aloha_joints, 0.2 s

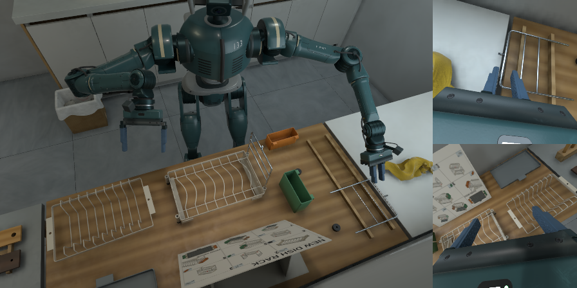R joints 72 69 -50 132 -121 94 63, 462 -302 305, 70 -12 -70, -17 -98 0, 110. L joints 75 72 -100 69 -98 23 16, 574 580 60, 68 12 -72, 17 -98 0, 26. Torso joints 368. Base. Camera 953 -170 1000, -56 11 -82, 16 99 3
[1.307, 1.259, -1.737, 1.207, -1.705, 0.397, 0.272, 0.24, 1.264, 1.211, -0.869, 2.302, -2.114, 1.633, 1.097, 1.00, 0.368, 0.000, 0.000, 0.000]

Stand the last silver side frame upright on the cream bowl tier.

[1.303, 1.254, -1.733, 1.190, -1.682, 0.395, 0.246, 0.24, 1.264, 1.210, -0.870, 2.302, -2.114, 1.634, 1.097, 1.00, 0.368, 0.000, 0.000, 0.000]
